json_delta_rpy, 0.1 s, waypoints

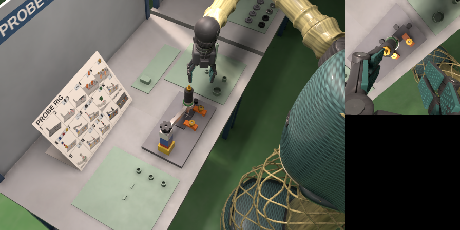R 546 -117 297, 1 1 -100, -95 -32 -1, 70. Base. Camera 401 727 1281, 16 -53 -83, -95 -31 1

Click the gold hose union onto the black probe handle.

{"arm": {"position": {"x": -14.9, "y": 0.1, "z": -0.3}, "rotation": {"roll": -0.1, "pitch": 0.6, "yaw": 0.0}}, "base": {"forward": 0.1, "left": 0.0, "turn_left": 0.0}}
